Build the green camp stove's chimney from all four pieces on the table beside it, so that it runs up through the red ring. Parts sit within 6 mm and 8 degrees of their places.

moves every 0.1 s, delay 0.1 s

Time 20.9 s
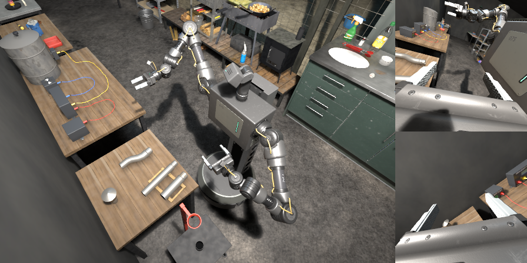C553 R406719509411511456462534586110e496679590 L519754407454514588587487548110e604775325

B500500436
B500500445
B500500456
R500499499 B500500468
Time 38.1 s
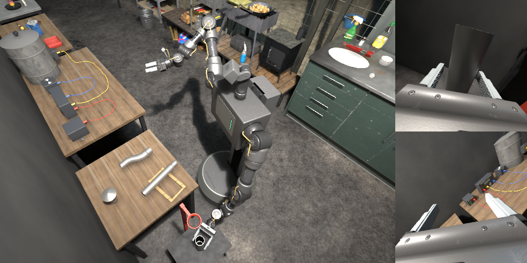C553 R417719542404511475480534592110e521679603 L506881306445512417417500555078e570817368

L502499503
L505499507
L510498513
L514497519
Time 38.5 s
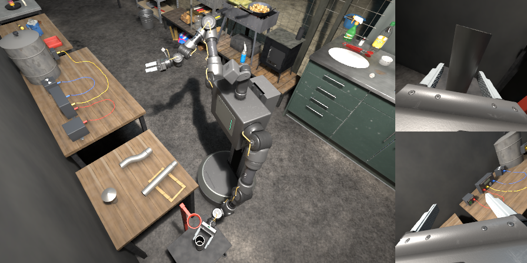C553 R417719542404511475480534592110e521679603 L507881308445513417417500555078e572817368

L517496525
L519496529
L520496530
L521498532e525508517
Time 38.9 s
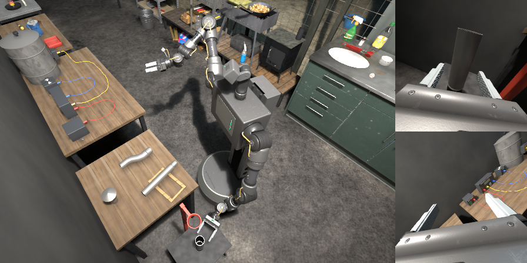C553 R417719542404511475480534592110e521679603 L514879319445513417417500555078e579818366

L520499530e531510524
L519498526e530509525
L513498519e521506519
L508500513e512504513
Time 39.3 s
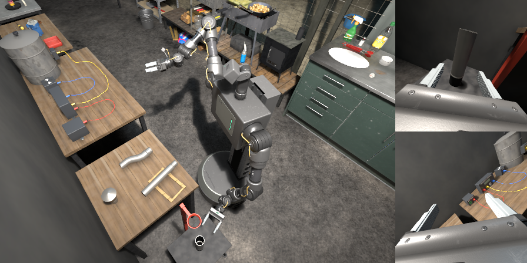C553 R417719542404511475480534592110e521679603 L522879330445513417417500555078e590821374

L504500506e505502507
Le501501502
hold
hold
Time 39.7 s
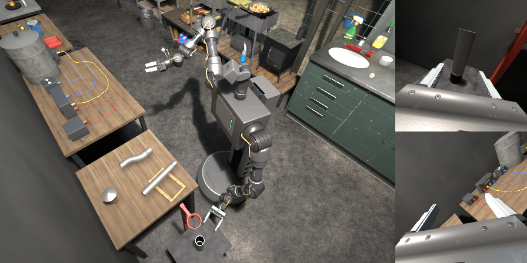C553 R417719542404511475480534592110e521679603 L524879333445512417417500555078e593822377

hold
B499500505
B498500515
B497500526
L501501499 B497500536
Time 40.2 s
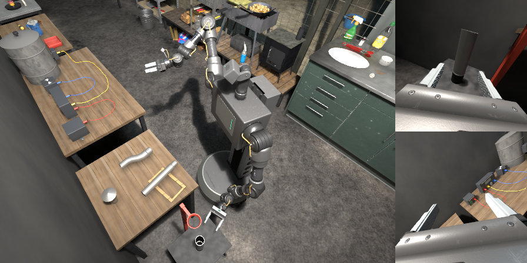C553 R416719539404511473478534591110e519679602 L527879332447512416416500554078e595822378

R499500498 B495500546
R499500498 L501500499500499500500 B494500555
B493500562
B493500567
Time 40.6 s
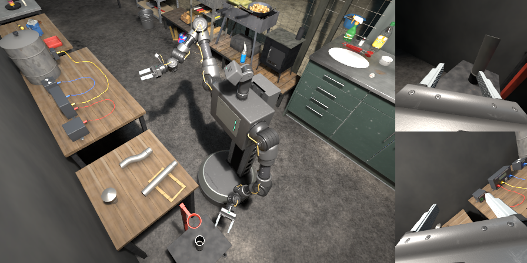C553 R410719518409511461466534588110e504678594 L548879328458512410409500542078e609822382

B492499573
R500500499 L501500500 B491499577
B491499580
B491499580
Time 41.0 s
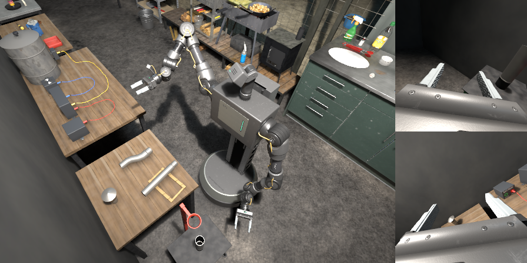C553 R407719484419511442448534579110e482678578 L582879327479512403402500521078e631822394

B491499580
B491499579
B492499575
B493499570
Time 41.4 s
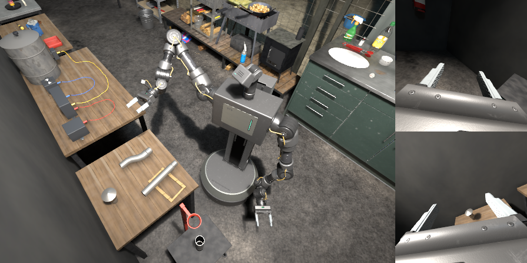C553 R413719446435511425431534564110e463678555 L620879335503512401400500497078e651822412

B493499565
L499500500 B494499557
B494500549
B495500541
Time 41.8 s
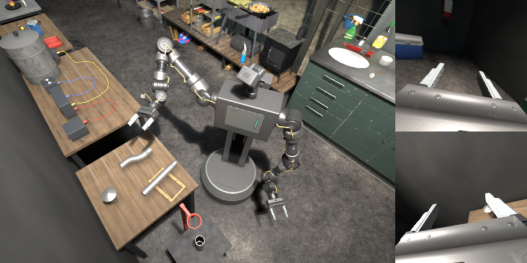C553 R424719416451511413420534549110e452678533 L649879349522512403403500478078e664822429

R500500501 B497500530
L499500499 B498500521
R499500501 B499500510
hold
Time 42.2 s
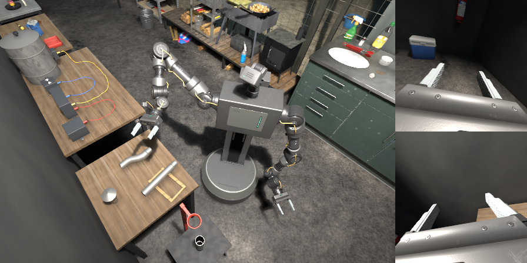C553 R432719403460511409415534541110e448679522 L662879357532512406405500468078e669822439

hold
R500500501
hold
hold
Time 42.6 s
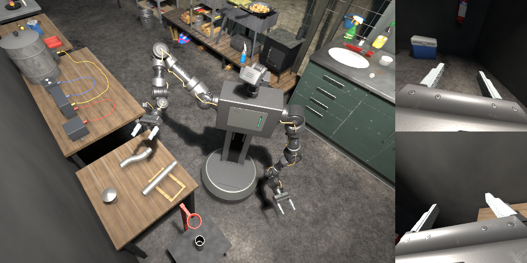C553 R432719402460511409415534541110e448679522 L662879358532512406405500468078e669822440

R499505500501500500500
R498512500502501500500
R495525500503501500500
R491537500504502500500
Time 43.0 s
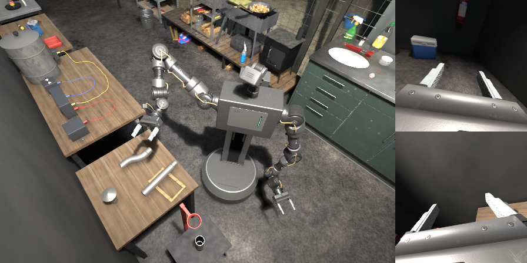C553 R431722402460512409416533542110e447680521 L662879358532512406405500468078e669822439

R487549499505503500500
R484557498507503500500
R483561497508503499500
R481561497509503499495e480535483
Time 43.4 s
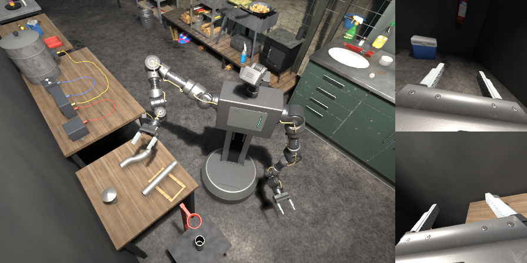C553 R426744402457520412417529548110e435697519 L662879358532512406405500468078e669822439

R480560497510504498500
R477560497511504497489
R475560498513504496500
R473558499514503495493
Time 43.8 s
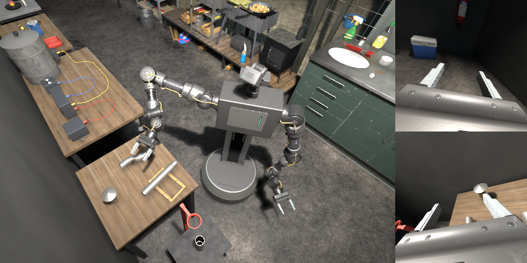C553 R415772400453537420421523557099e427713510 L662879358532512406405500468078e669822440

R470557500515503493500
R468555502517503492492
R465552507520503490500
R464547512521502489495
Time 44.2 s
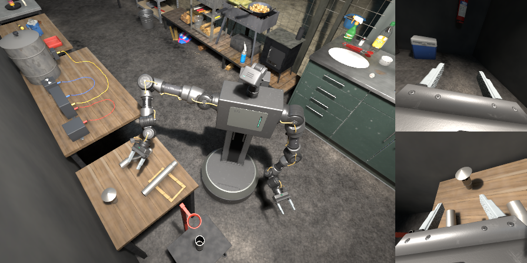C553 R404793400455556431425518563084e424720505 L662879358532512406405500468078e669822440

R463541519522501487500
R464534527523500486500
R466524536523499485500
R470517543522498485500
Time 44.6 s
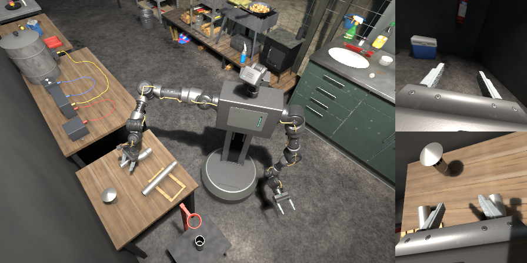C553 R388809409468582453428511568079e422729499 L662879358532512406405500468078e669822440

R476511546519497486500
R482508542516497488500
R489506532511498492500
R495505520507498495500
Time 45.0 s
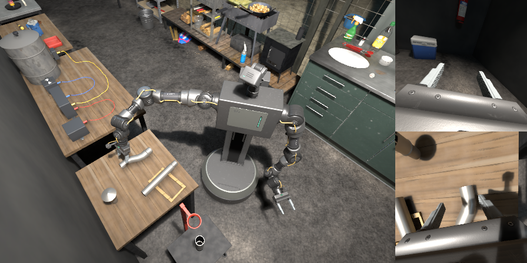C553 R378814426486596474427508568079e422736494 L662879358532512406405500468078e669822440

R497502510504499498500
hold
R500500501
hold
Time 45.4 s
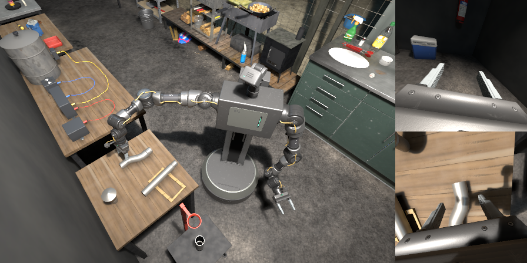C553 R377815430490597479427507568079e421739491 L662879358532512406405500468078e669822440

hold
R499504499
R498510497500500500496
R497520495
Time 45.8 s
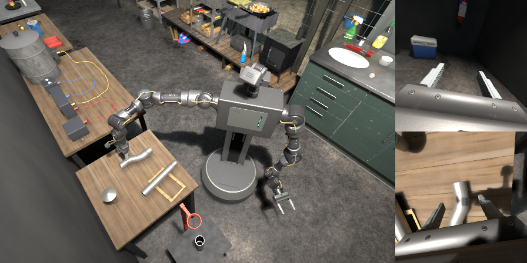C553 R377817430489597479427507568079e422740491 L662879358532512406405500468078e669822440

R496528493500499500492
R496533492
R496532492500500501495
R497527493500500501500
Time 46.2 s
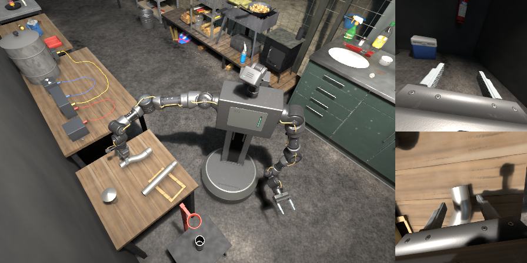C553 R376828427490597479426507567066e422746486 L662879358532512406405500468078e669822440

R498521495
R499514497
R499509498
hold
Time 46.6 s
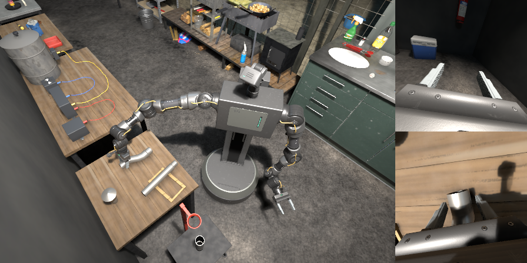C553 R375836425489597479426506567066e423752482 L662879357532512406405500468078e669822440

hold
hold
R500499501500500500460
R499500500500500500460
R500500500500500500460
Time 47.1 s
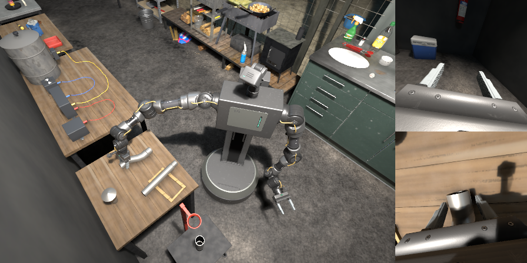C553 R375836425489597479426506567066e423752481 L662879358532512406405500468078e669822440

hold
R500499500500500500460
R500499500500500500490
R500498500500500500490
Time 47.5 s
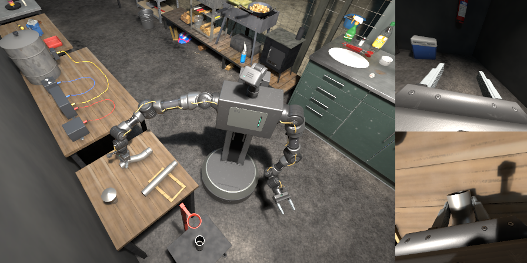C553 R375837425489597479426506567047e423752481 L662879358532512406405500468078e669822440

R500494500500500500490
R500487501
R501479501
R501473500
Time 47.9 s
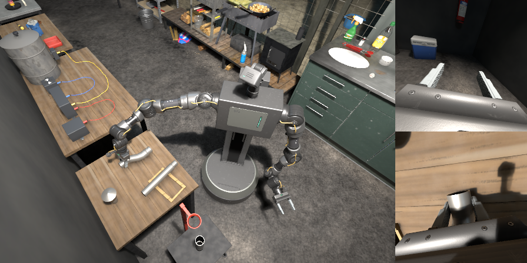C553 R374833425489597479426506567047e423751482 L662879357532512406405500468078e669822440

R501472500
R501477500
R501484500
R500490500
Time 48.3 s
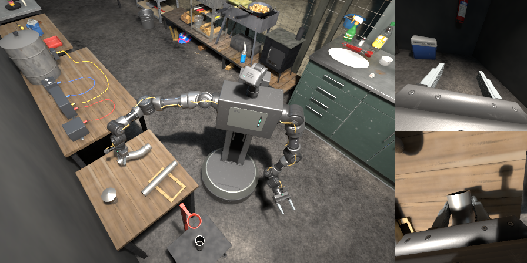C553 R375823425489597479426506567047e422746484 L662879358532512406405500468078e669822440

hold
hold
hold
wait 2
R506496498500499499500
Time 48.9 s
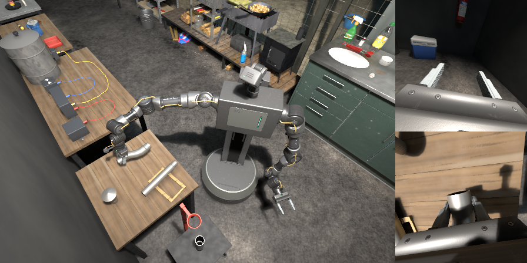C553 R374821425489597479426506567047e422745484 L662879358532512406405500468078e669822440

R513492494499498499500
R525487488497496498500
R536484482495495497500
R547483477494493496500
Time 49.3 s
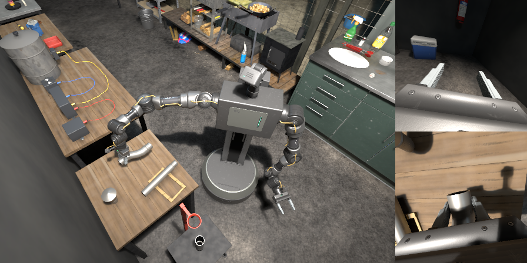C553 R382818421491596475423509564047e422742488 L662879357532512406405500468078e669822440

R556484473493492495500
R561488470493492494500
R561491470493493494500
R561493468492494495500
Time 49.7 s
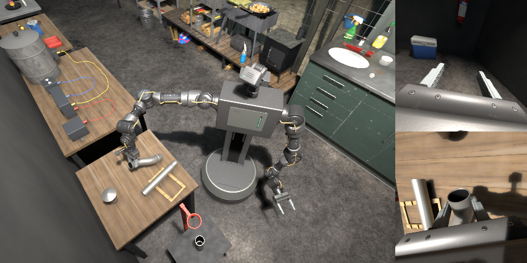C553 R402813412499594467419518555047e422739491 L662879358532512406405500468078e669822440

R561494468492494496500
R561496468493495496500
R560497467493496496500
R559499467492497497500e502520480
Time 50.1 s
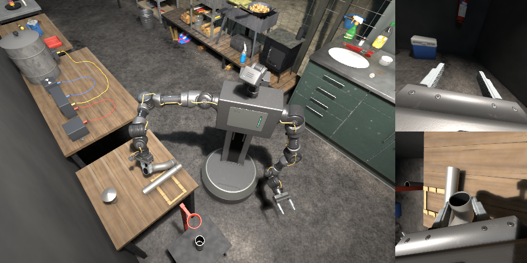C553 R427810399507590458416528546047e422744489 L662879358532512406405500468078e669822440

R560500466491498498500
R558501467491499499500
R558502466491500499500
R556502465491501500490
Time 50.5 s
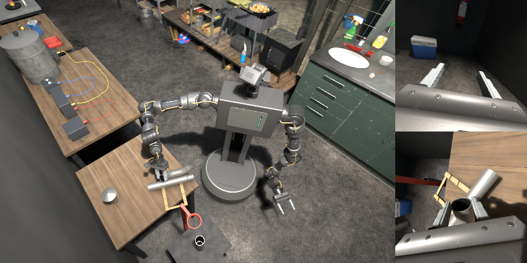C553 R452810385511585448415535539045e423754478 L662879358532512406405500468078e669822439

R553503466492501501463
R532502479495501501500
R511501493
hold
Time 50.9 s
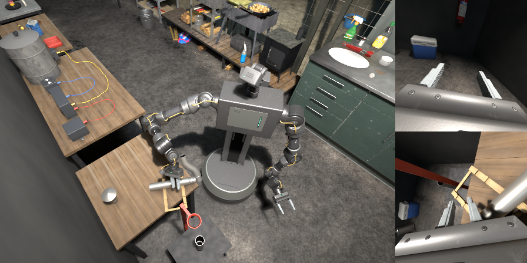C553 R472811372510579439415539536022e429767464 L662879357532512406405500468078e669822440

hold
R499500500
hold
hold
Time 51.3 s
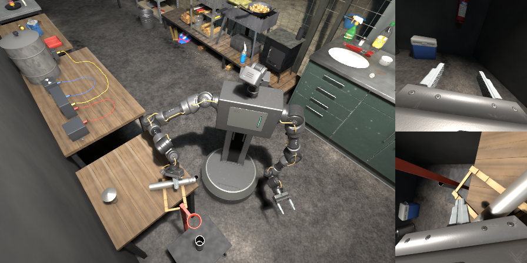C553 R472812373510578439415539536000e429767464 L662879358532512406405500468078e669822440

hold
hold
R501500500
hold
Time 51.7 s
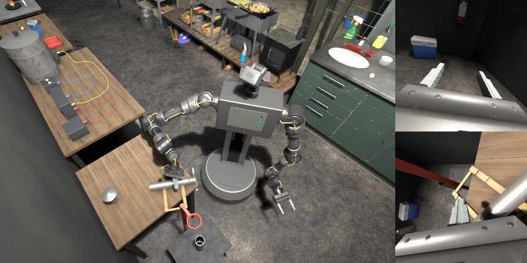C553 R472812373510578439415539536000e429767464 L662879358532512406405500468078e669822440

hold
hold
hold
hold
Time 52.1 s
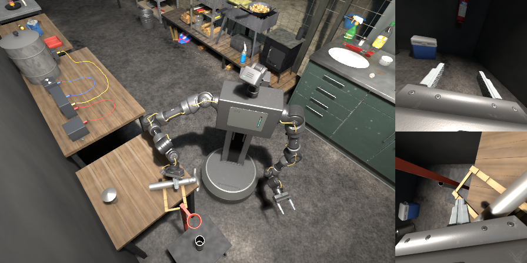C553 R472812373510578439415539536000e429767464 L662879358532512406405500468078e669822440

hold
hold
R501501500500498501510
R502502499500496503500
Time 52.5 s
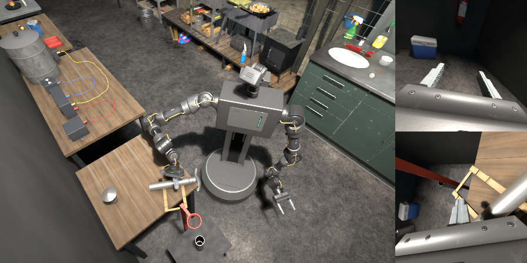C553 R472812373510578439415539536000e429767464 L662879358532512406405500468078e669822439

R505505497501493505500
R507507495501490507508
R509509494501487509500
R510510494502485511510
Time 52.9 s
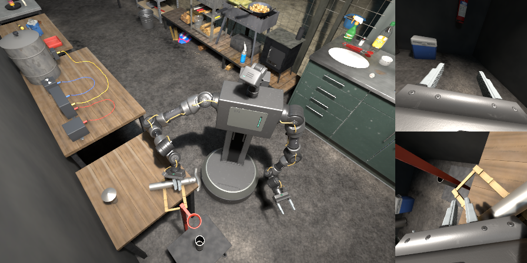C553 R475814371511580441409531526018e430768461 L662879357532512406405500468078e669822439

R511510494502484511500
R510510494502484511509
R510511494502484511500
R510510494501484511507e504496484
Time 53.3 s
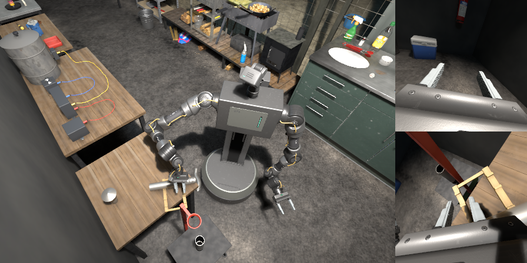C553 R479818369511583445401515504037e433770454 L662879357532512406405500468078e669822439

R509512494501486510500e503496486
R508514494501488508500
R506519495501492506500
R504522495501495504500
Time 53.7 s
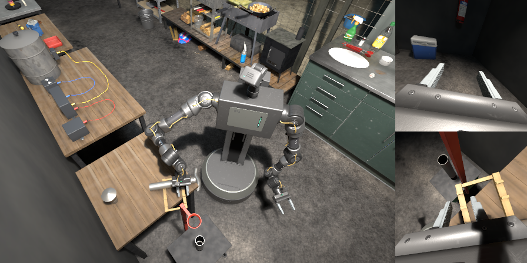C553 R483824366510585449401502485044e436770448 L662879357532512406405500468078e669822440

R502524495
R501522494
R501520494
R502515493499500500497
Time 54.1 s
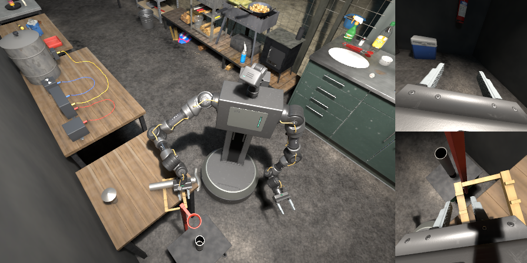C553 R483833364509586450402500482044e439775447 L662879358532512406405500468078e669822439

R501511495
R500506497
hold
hold
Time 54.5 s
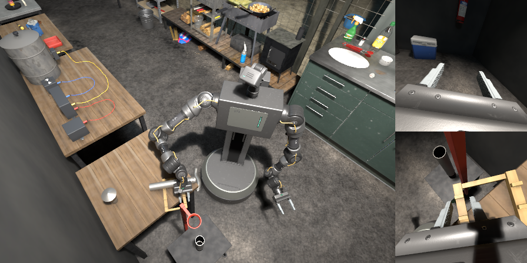C553 R484838362509586449402500482041e440778447 L662879358532512406405500468078e669822439

R500500500500500500460
hold
hold
hold
